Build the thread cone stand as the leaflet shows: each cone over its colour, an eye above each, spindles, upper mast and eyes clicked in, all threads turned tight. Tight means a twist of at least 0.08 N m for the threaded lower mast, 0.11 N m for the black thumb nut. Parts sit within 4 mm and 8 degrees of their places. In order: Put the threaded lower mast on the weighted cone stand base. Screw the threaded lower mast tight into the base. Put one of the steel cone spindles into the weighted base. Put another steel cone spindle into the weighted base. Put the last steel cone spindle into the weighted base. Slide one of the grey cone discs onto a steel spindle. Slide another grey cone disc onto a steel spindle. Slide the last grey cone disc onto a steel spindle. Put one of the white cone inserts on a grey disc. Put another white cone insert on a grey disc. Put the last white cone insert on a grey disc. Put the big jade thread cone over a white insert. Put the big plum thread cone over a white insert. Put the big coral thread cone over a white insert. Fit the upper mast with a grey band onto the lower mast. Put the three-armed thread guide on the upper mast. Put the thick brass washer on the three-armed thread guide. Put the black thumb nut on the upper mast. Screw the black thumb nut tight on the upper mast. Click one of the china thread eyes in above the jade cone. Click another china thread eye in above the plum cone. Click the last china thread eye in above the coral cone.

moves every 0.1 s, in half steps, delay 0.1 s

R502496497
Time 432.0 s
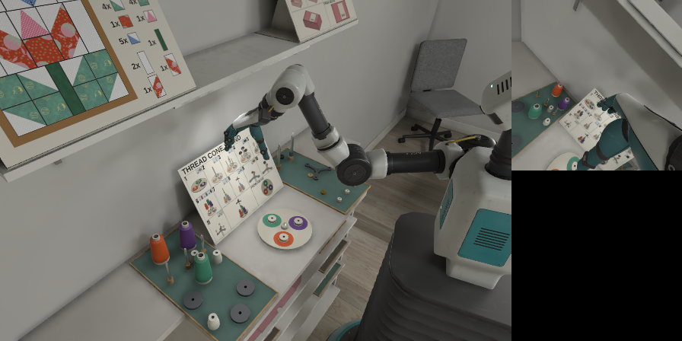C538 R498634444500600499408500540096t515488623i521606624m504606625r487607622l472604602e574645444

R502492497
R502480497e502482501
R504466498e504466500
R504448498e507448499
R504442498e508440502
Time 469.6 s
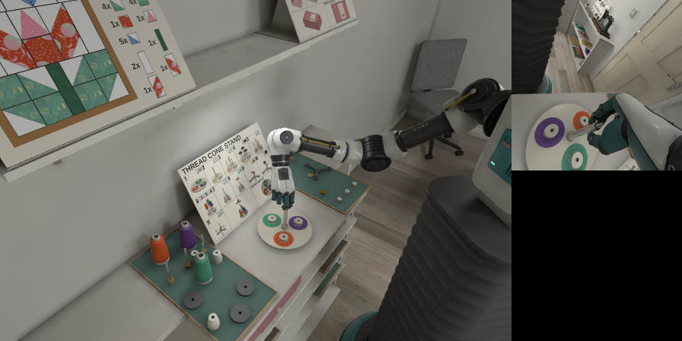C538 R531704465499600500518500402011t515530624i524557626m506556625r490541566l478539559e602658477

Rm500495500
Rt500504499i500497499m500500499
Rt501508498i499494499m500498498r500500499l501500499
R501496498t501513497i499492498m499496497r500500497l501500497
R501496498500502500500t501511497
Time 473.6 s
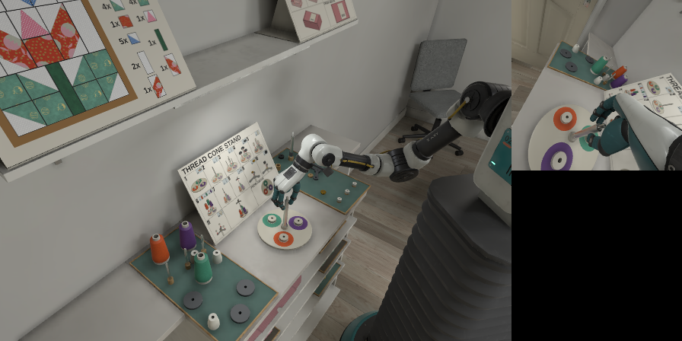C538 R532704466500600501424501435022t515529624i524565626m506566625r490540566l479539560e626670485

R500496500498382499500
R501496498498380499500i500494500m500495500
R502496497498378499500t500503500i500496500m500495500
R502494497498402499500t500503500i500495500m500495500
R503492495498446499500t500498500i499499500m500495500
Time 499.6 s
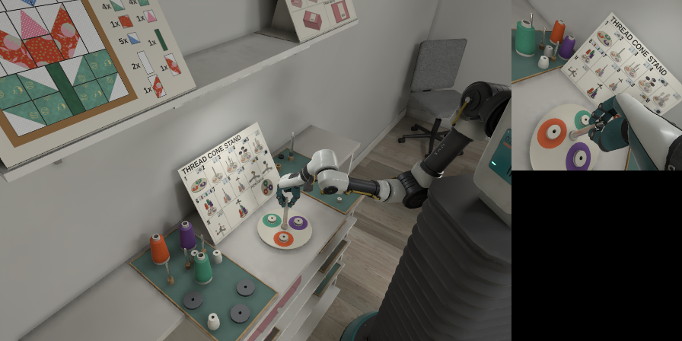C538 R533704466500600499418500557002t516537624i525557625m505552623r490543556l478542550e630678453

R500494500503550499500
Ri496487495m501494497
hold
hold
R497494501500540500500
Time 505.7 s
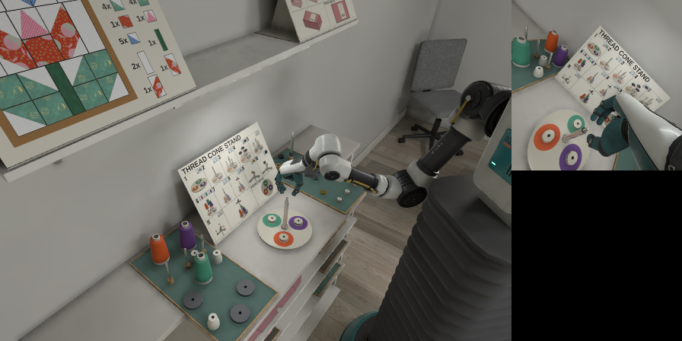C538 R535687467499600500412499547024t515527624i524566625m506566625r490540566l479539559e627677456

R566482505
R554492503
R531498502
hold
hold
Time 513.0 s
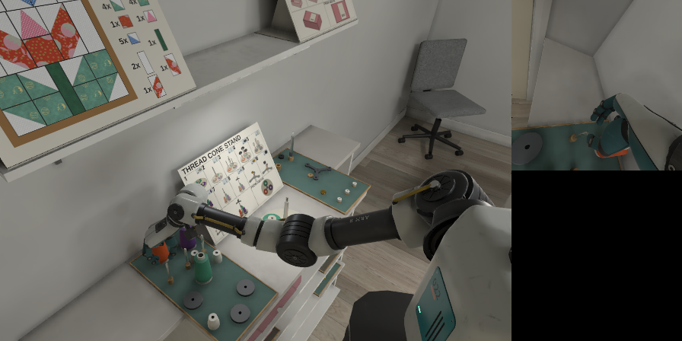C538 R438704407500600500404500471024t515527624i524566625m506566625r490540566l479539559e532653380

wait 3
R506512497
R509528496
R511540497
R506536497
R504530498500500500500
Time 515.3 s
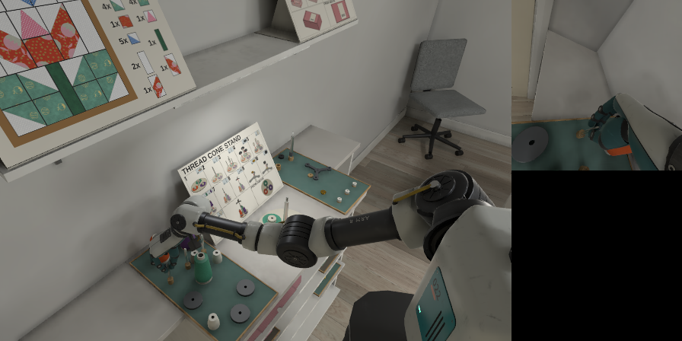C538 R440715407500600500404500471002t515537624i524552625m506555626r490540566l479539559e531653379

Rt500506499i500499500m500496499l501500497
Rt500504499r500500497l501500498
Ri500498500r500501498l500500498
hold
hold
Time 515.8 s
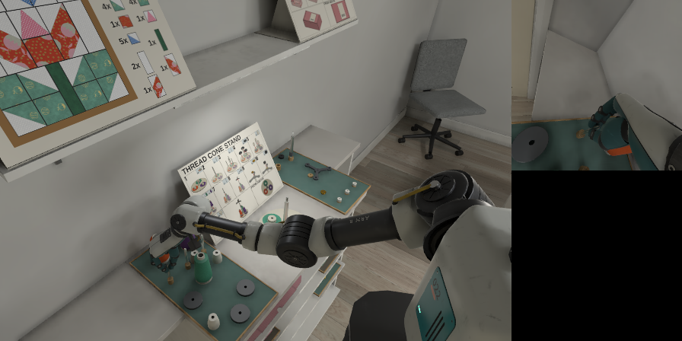C538 R439715407500600500404500471000t516538624i523551625m507554626r490541562l479540556e531653379

R502476497
R502454501
R505442524
R511446550500502500500
R518460577
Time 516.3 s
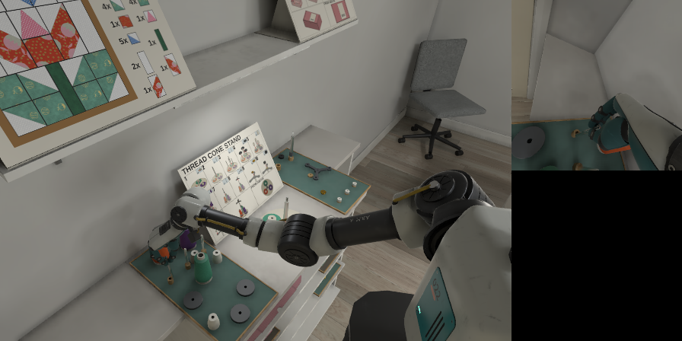C538 R440706411500600500404500472000t516538624i523551625m507554626r490541561l478540555e533653383

R532474590498504499500
R558486579498504499500
R584488559500504500500
R597490532500504500500
R595488515500504500500
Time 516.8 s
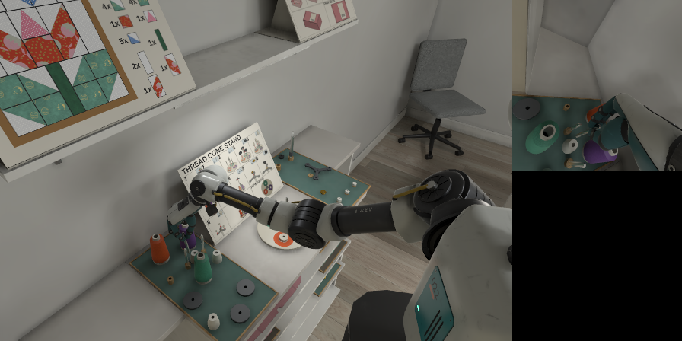C538 R455702429500600500403500475000t516538624i523551625m507554626r490541561l478540555e545656395

R584490502
R569494500500502500500m499496498r500500499
R539496499
R514496499
hold
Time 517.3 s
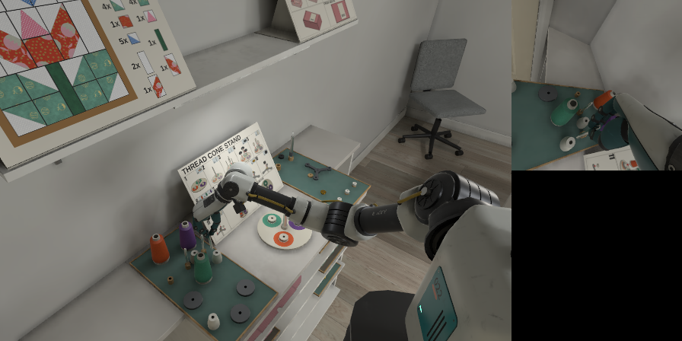C538 R469701429500600500403500476000t516538624i523551625m506554626r490541561l478540555e562661401

hold
hold
B501500496
B506500483
B512500466
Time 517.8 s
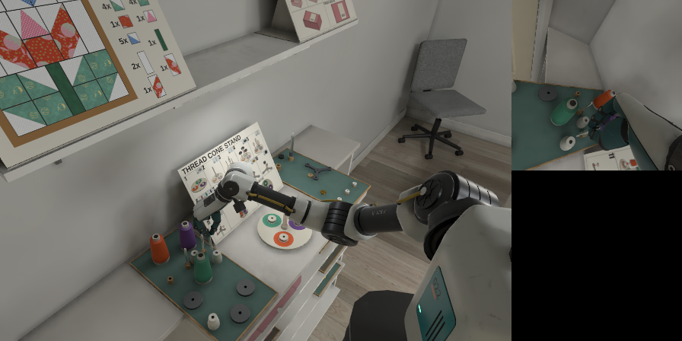C538 R470701431500600500402500478000t516538624i523551625m506554626r490541561l478540555e562661402

Rt498503500 B518500450
B522500439
B524499433
B524499433
B521500438
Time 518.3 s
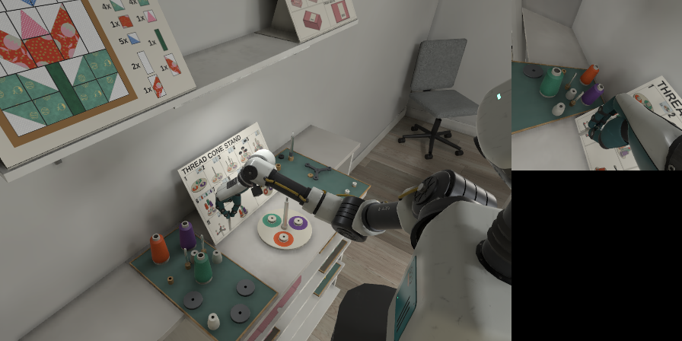C538 R488702456500600500400500499000t515538625i523551625m506554626r490541561l478540555e572661407

B518500448
B512500464
B506500482
hold
hold
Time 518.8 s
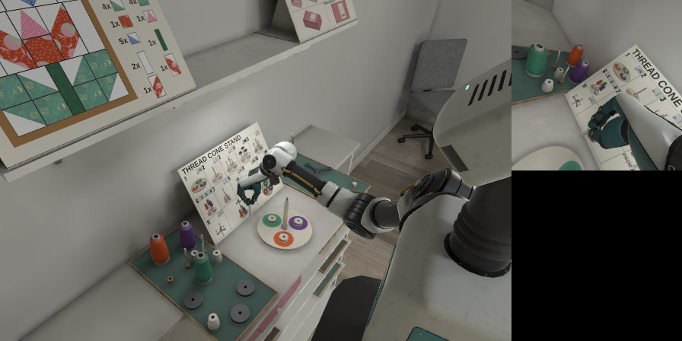C538 R500702467500600500401500511000t515538625i523551625m506554626r490541561l478540555e579661408

hold
hold
hold
hold
hold
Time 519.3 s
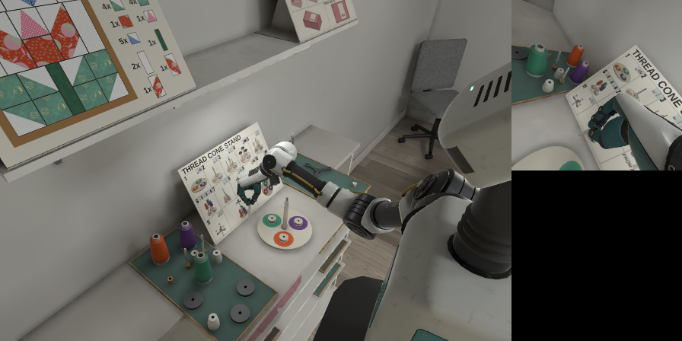C538 R500702466500600500401500510000t515538625i523551625m506554626r490541561l478540555e578661408

R502496497
hold
hold
R520496505
R541498512500502500500
R565500519
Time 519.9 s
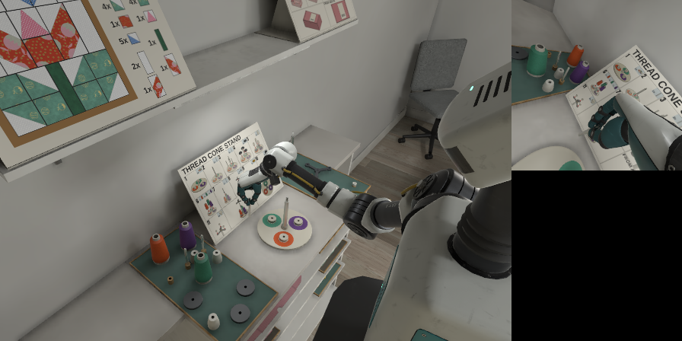C538 R502702467500600500401500510000t515538625i523551625m506554626r490541561l478540555e582660409

R577502523500504500500
R578506524
R569512521500504500500
R548520513
R526524508
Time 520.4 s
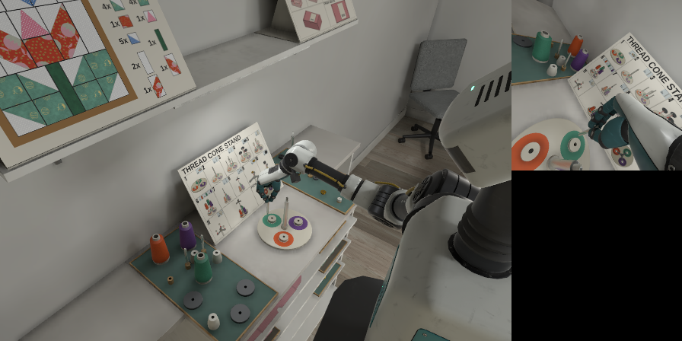C538 R519704473500600500401500513000t515538625i523551625m506554626r490541561l478540555e598656413

R509518500
R501506498
hold
hold
hold
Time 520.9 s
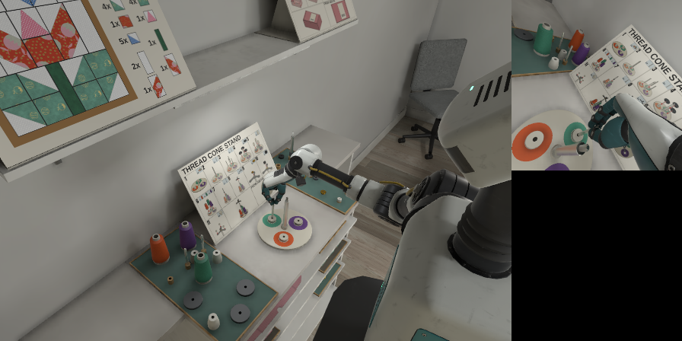C538 R521708474500600500401500514000t515538625i523551625m506554626r490541561l478540555e599656413

hold
hold
hold
R499500497
R497504498
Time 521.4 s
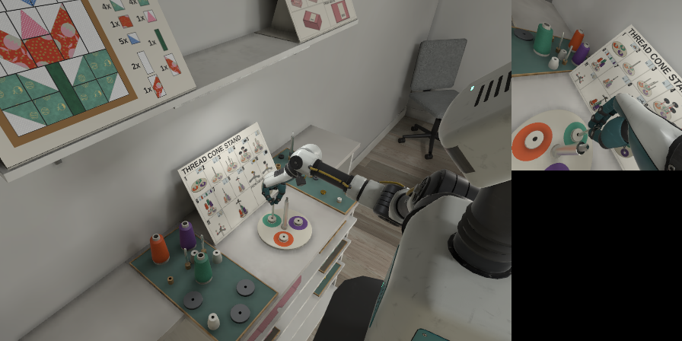C538 R521708474500600500401500514000t515538625i523551625m506554626r490541561l478540555e598656413

R497508498
R498508499
R501508498
R501506498
R500502496
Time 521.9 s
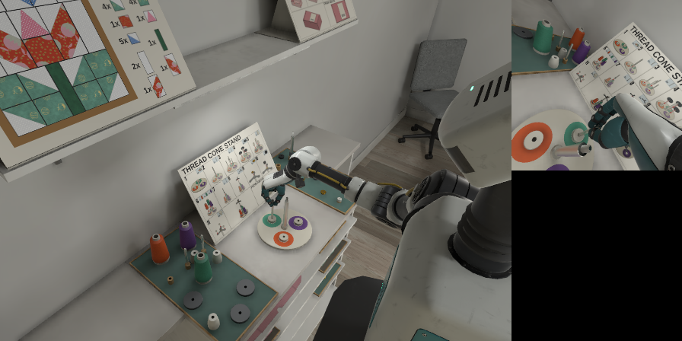C538 R521710474500600500401500514000t515538625i523551625m506554626r490541561l478540555e597657412

Rt498504498
hold
hold
hold
R501502498
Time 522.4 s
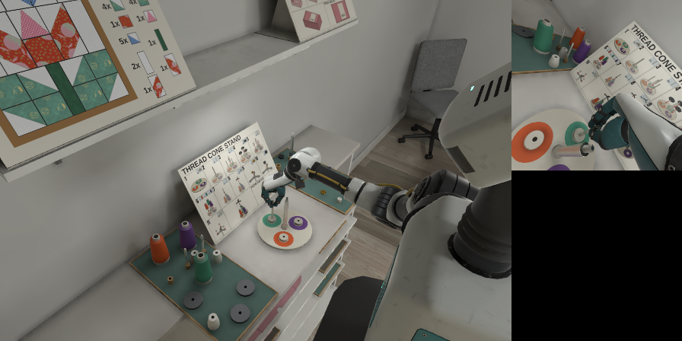C538 R521711474500600500401500514000t515538624i523551625m506554626r490541561l478540555e597657412

R501506498t499503500m500498499
Rt500501500m500499500
R499498497t500499500i500501500m500501500
Rt500497500i500504500m500503500
Rt500495499i500506500m500505499
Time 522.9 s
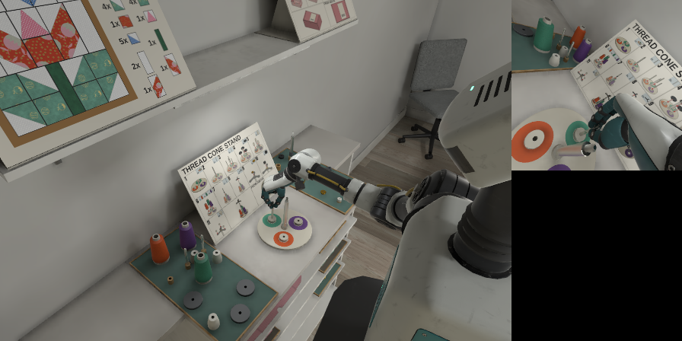C538 R521712474500600500401500514001t515537625i523551625m506555626r490541561l478540555e596658412

Rt500486499i500517500m500515499r500500502l500500502
Rt500489500m500513500r500499503
Rm500508500r500499504
Rl500500502
Rr500500502
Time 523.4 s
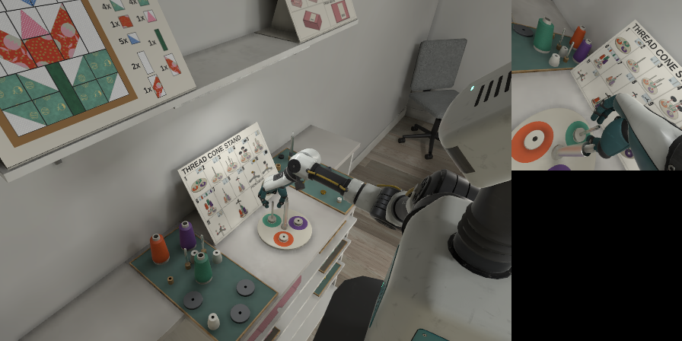C538 R521712474500600500401500514030t515524624i523568625m506569625r491540564l478539557e596658412

hold
Rl501500501
R501492498
R499478497
R499464497
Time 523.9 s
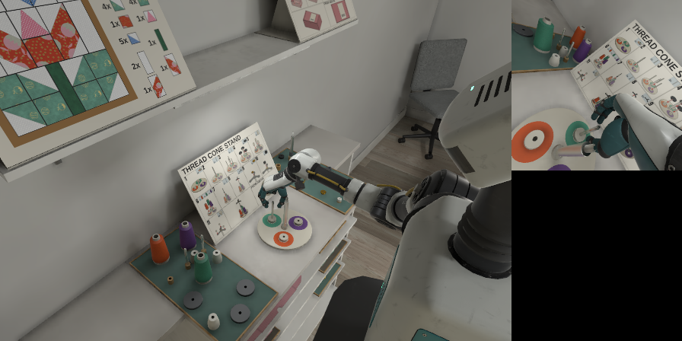C538 R521711474500600500401500514030t515524624i523569625m506569625r491540566l479539559e597657412

R499462497
R500470500
R500480500
hold
hold
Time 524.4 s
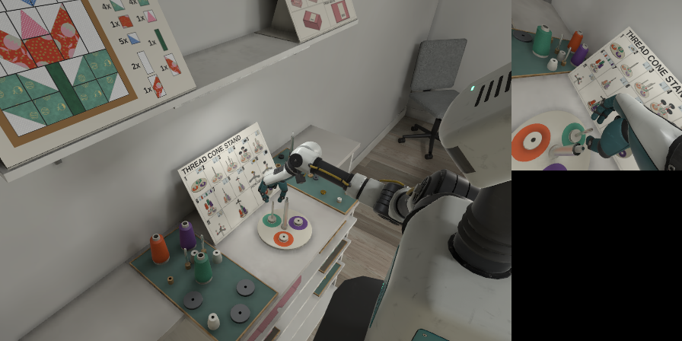C538 R521705474500600500401500514030t515524624i523569625m506569625r491540566l479539559e599655414

hold
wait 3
R485494498
R471494502
R467498502
R476504502
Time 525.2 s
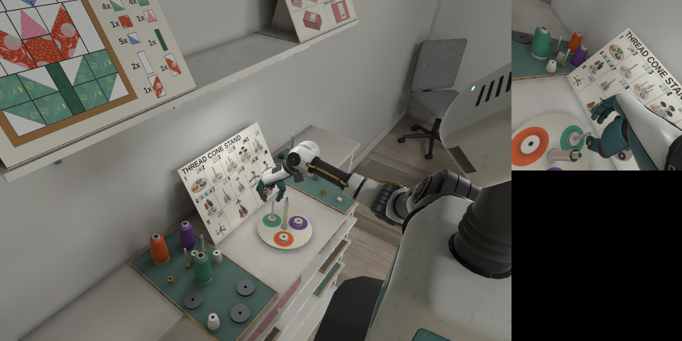C538 R517705475500600500401500514030t515524624i523569625m506569625r491540566l479539559e593657413

R488508500
R497510498
R504512498
R505516496
R505522496
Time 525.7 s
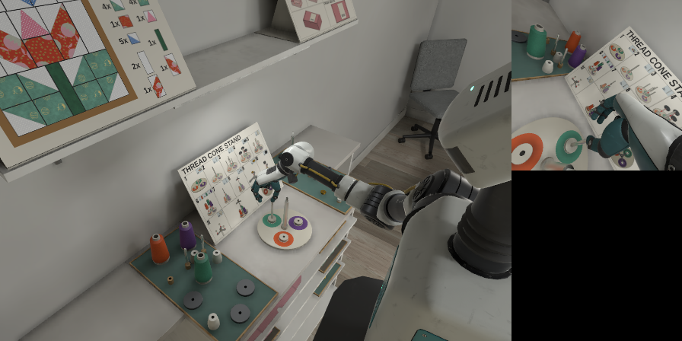C538 R515706475500600500401500514028t514526624i523569625m506569625r491540566l479539559e590657413

R503526495t501498501
Rt501497501
hold
Rt502496502
hold
R503524495t502495502
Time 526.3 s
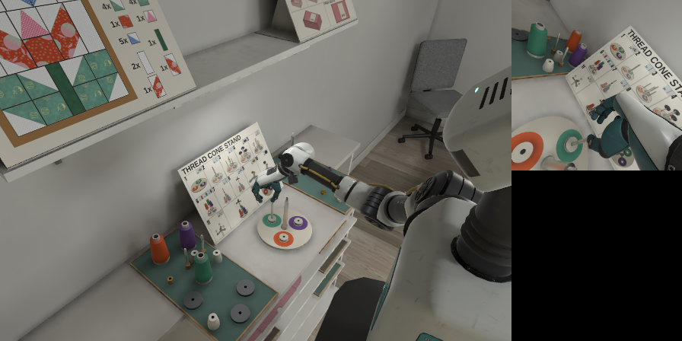C538 R515707475500600501401500514027t515527624i523569625m506569625r491540566l479539559e589657413

R503512495t501498501m500499500
R503492495t501501500i500499500m500498499r500500498l500500499
R488472484499500502500r500500497l500500497
R461458467t501503499m500498499
R438458444i500499500m500498500r499500498l500500498
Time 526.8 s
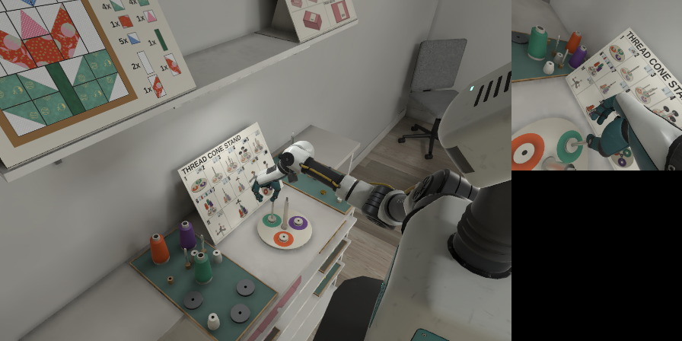C538 R513703473500600500401500514025t515528624i523568625m506567624r491540563l479539557e590658412

R423472429t500500501i500498501m500499501r499500503l500500503
R416484422t500501500i500499500m500501500r500500503l500500502
R413492423t500498500i500501500m501501500r500500503l500500503
R412492424t500499500i501500500m501500500
R412494424
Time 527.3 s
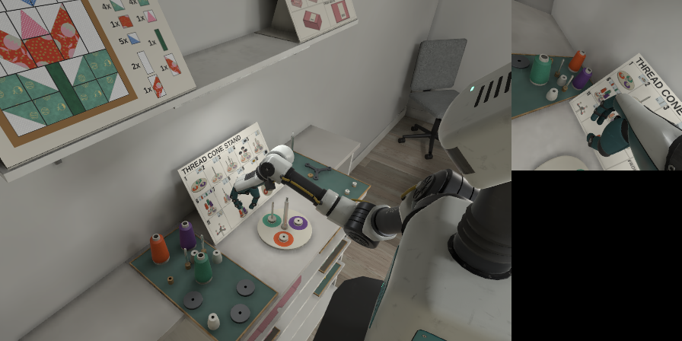C538 R493699455500600500401500514025t515528624i524567625m507567625r490540566l478539560e574666401

R415492424i500499500
R413492423
R415492424
R413492423
R416494425
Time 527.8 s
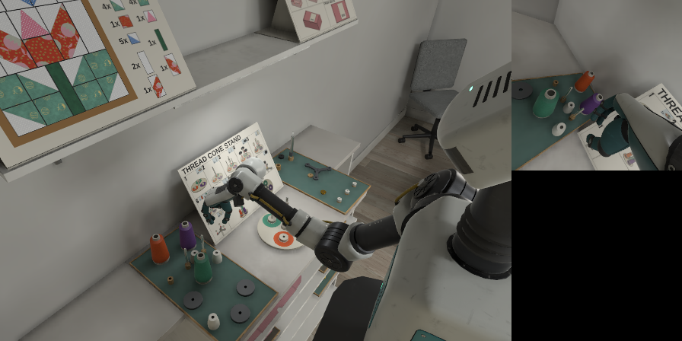C538 R471698437500600500401500514024t515527624i524566625m507567625r490540566l478539560e553668385

R419494428
R428500436
R438506444
R457518459
R479528476
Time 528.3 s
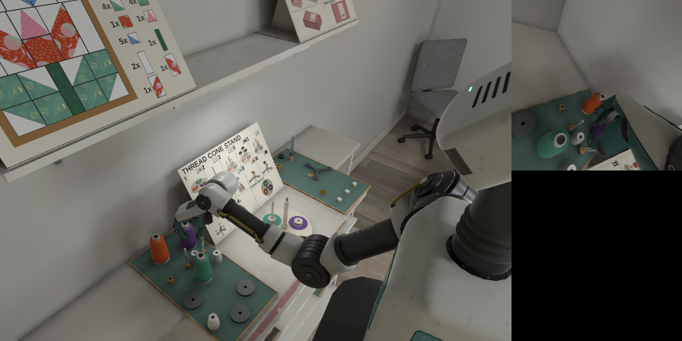C538 R454700422500600500401500513024t515527624i524566625m507567625r490540566l478539560e540665374

R495526493
R502514497
R501502498
hold
hold
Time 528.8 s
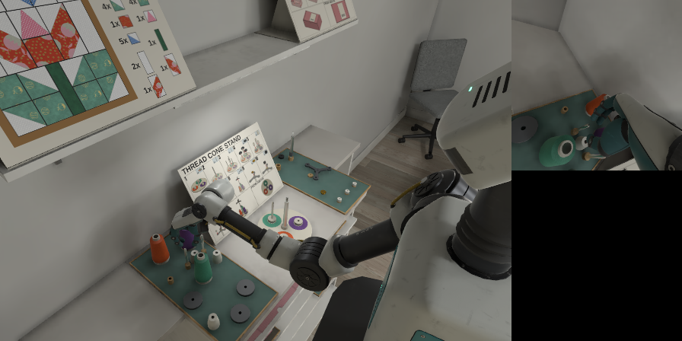C538 R453704422500600500401500514024t515527624i524566625m507567625r490540566l478539560e540665373

hold
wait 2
R490494494500490500500
R480494491500484500500
R482494492502486501500
hold
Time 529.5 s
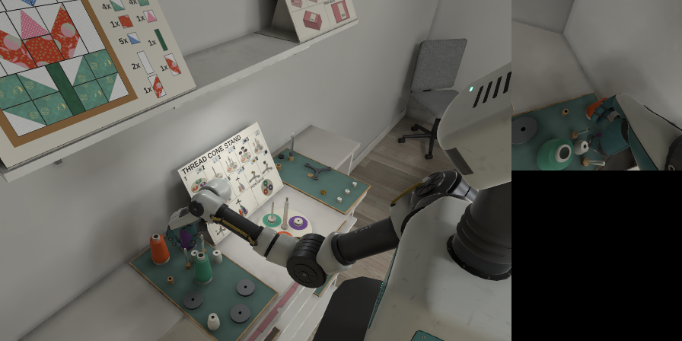C538 R450704421500600500400500506024t515527624i524566625m507567625r490540566l478539560e538663374

hold
R502496497500500500500
hold
R501496498
hold
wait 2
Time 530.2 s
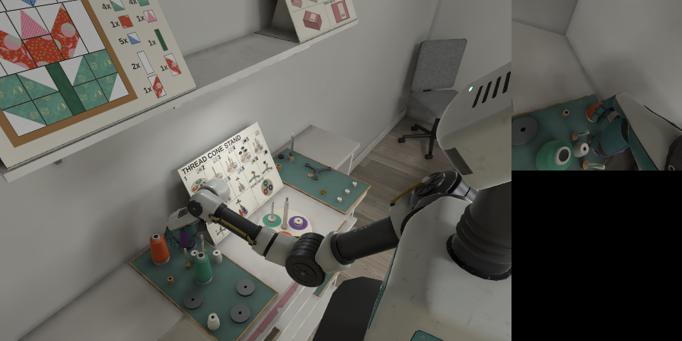C538 R450704421500600500400500505024t515527624i524566625m507567625r490540566l478539560e537663374

R501514498
R501530498500498500500
R501540498
R501536498
R502532497
R502524497
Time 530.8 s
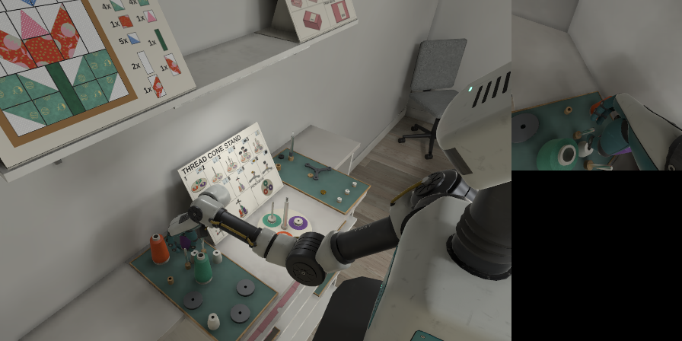C538 R450712421500600500400500504024t515527624i524566625m507567625r490540566l478539560e538663375

hold
hold
hold
Rt500504500i500495500m500496500
hold
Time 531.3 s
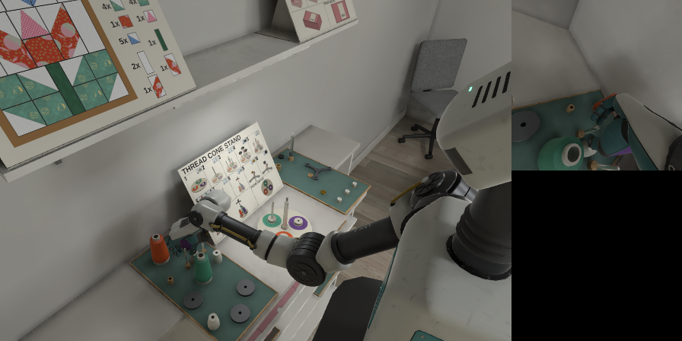C538 R450714421500600500400500505023t515528624i524565625m507566625r490540566l478539560e538663375

Rt500504500i500495500m500496500
Rt500504500i500495500m500496500
Ri500495500m500496500
Rt500504500i500495500m500495500
Rt500504500i500495500m500495500
